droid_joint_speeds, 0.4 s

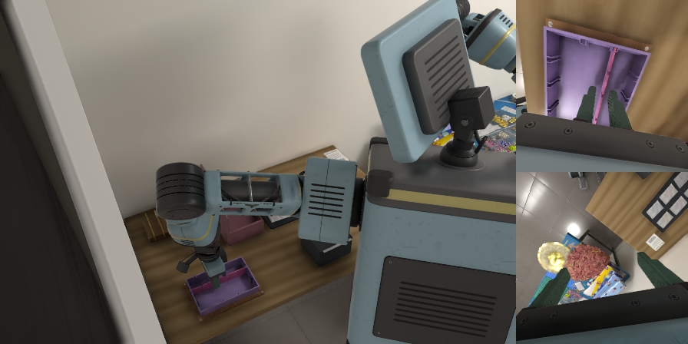R joints 131 1 -76 60 -75 113 -115, 485 10 457, 0 0 -100, 0 100 0, 110. L joints 67 130 -117 126 76 -29 -53, 19 560 30, 0 0 -100, 76 65 0, 21. Torso joints 476. Base. Camera -695 190 1075, 74 22 -63, 25 -97 -5

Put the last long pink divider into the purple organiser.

[0.00, 0.00, 0.00, 0.00, 0.00, 0.00, 0.00, 0.00, -0.06, 0.06, 0.07, 0.04, 0.09, -0.01, -0.07, 0.80, 0.000, 0.000, 0.000, 0.000]
